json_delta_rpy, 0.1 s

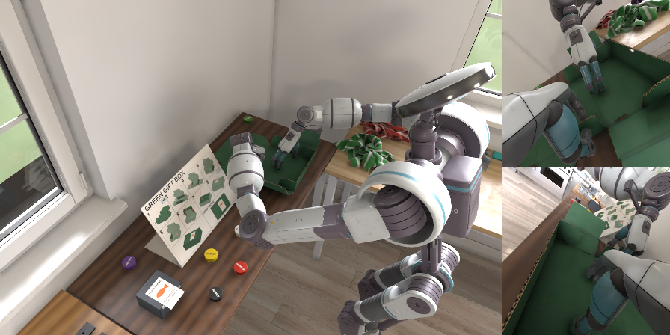R 674 -232 22, 7 0 -100, 15 99 1, 96, tips 21 -1 153, 30 114 154, 6 116 154. L 738 -72 43, -2 8 -100, -19 98 8, 8, tips 24 -36 134, 27 -74 135, 8 -55 93. Base. Camera -73 1025 1361, 44 -57 -69, -79 -62 1

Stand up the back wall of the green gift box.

{"right": {"grip": 0.79}, "left": {"position": {"x": -0.3, "y": 2.6, "z": -0.9}, "grip": 0.02, "thumb": {"thumb_x": 0.0, "thumb_y": -1.3, "thumb_z": -1.0}, "index": {"index_x": 0.2, "index_y": 1.5, "index_z": 0.0}}}
